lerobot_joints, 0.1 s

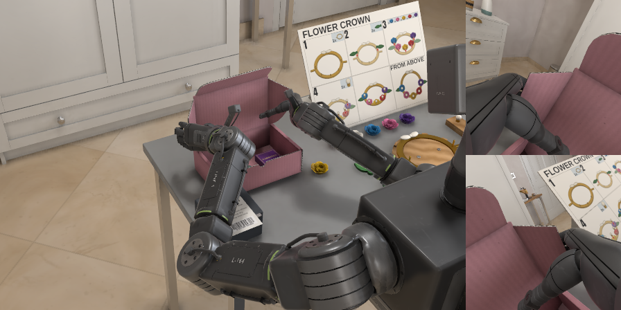R joints 43 8 -35 81 -17 -62 120, 722 -87 140, 76 46 -47, 52 -86 -1, 81, tips 13 -10 103, 18 90 103, 3 89 105, -11 90 102, -23 88 86. L joints 50 21 -49 83 -6 -61 130, 725 117 141, 74 -48 -47, -54 -84 0, 81, tips 13 11 103, 18 -89 104, 3 -89 106, -11 -90 102, -24 -88 86. Torso joints 598. Base. Camera -352 608 1007, 68 -37 -63, -47 -88 1
{"right_j1.pos": 43.1, "right_j2.pos": 8.0, "right_j3.pos": -34.9, "right_j4.pos": 80.8, "right_j5.pos": -16.7, "right_j6.pos": -62.2, "right_j7.pos": 120.0, "right_grip.pos": 100, "right_thumb_x.pos": 12.5, "right_thumb_y.pos": -10.5, "right_thumb_z.pos": 103.2, "right_index_x.pos": 18.0, "right_index_y.pos": 90.4, "right_index_z.pos": 103.5, "right_middle_x.pos": 3.1, "right_middle_y.pos": 89.1, "right_middle_z.pos": 105.5, "right_ring_x.pos": -10.5, "right_ring_y.pos": 90.3, "right_ring_z.pos": 102.1, "right_little_x.pos": -23.4, "right_little_y.pos": 88.0, "right_little_z.pos": 85.7, "left_j1.pos": 50.1, "left_j2.pos": 20.8, "left_j3.pos": -48.6, "left_j4.pos": 82.6, "left_j5.pos": -5.7, "left_j6.pos": -61.3, "left_j7.pos": 130.1, "left_grip.pos": 100, "left_thumb_x.pos": 12.9, "left_thumb_y.pos": 10.7, "left_thumb_z.pos": 103.2, "left_index_x.pos": 17.5, "left_index_y.pos": -88.9, "left_index_z.pos": 104.3, "left_middle_x.pos": 3.5, "left_middle_y.pos": -89.3, "left_middle_z.pos": 105.5, "left_ring_x.pos": -11.0, "left_ring_y.pos": -90.0, "left_ring_z.pos": 102.3, "left_little_x.pos": -23.8, "left_little_y.pos": -87.6, "left_little_z.pos": 85.9, "t1.pos": 598.0, "forward.pos": 0.0, "left.pos": 0.0, "turn_left.pos": 0.0}

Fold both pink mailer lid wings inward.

{"right_j1.pos": 41.0, "right_j2.pos": 8.7, "right_j3.pos": -34.6, "right_j4.pos": 84.2, "right_j5.pos": -13.5, "right_j6.pos": -60.2, "right_j7.pos": 116.1, "right_grip.pos": 100, "right_thumb_x.pos": 12.5, "right_thumb_y.pos": -9.9, "right_thumb_z.pos": 103.4, "right_index_x.pos": 17.6, "right_index_y.pos": 86.4, "right_index_z.pos": 104.9, "right_middle_x.pos": 3.1, "right_middle_y.pos": 89.2, "right_middle_z.pos": 105.5, "right_ring_x.pos": -10.4, "right_ring_y.pos": 89.7, "right_ring_z.pos": 102.2, "right_little_x.pos": -23.4, "right_little_y.pos": 88.0, "right_little_z.pos": 85.7, "left_j1.pos": 49.1, "left_j2.pos": 22.4, "left_j3.pos": -49.7, "left_j4.pos": 85.7, "left_j5.pos": -2.9, "left_j6.pos": -58.8, "left_j7.pos": 128.2, "left_grip.pos": 100, "left_thumb_x.pos": 12.9, "left_thumb_y.pos": 10.1, "left_thumb_z.pos": 103.5, "left_index_x.pos": 17.6, "left_index_y.pos": -89.1, "left_index_z.pos": 104.2, "left_middle_x.pos": 3.5, "left_middle_y.pos": -88.7, "left_middle_z.pos": 105.5, "left_ring_x.pos": -10.9, "left_ring_y.pos": -90.5, "left_ring_z.pos": 102.5, "left_little_x.pos": -23.3, "left_little_y.pos": -87.0, "left_little_z.pos": 86.3, "t1.pos": 597.6, "forward.pos": 0.0, "left.pos": -0.2, "turn_left.pos": 0.0}
